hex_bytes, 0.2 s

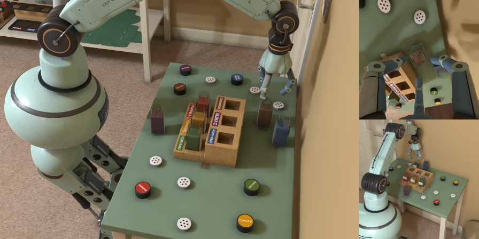R 284 810 1034, 0 100 0, 43 1 -90, 58, tips 0 -37 146, 32 19 146, -33 19 146. Base. Camera 954, 0 67 74, 100 0 0

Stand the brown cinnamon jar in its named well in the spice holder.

7F67FD88A800800800A0680084A8027CC7E480082F7E8801800800800
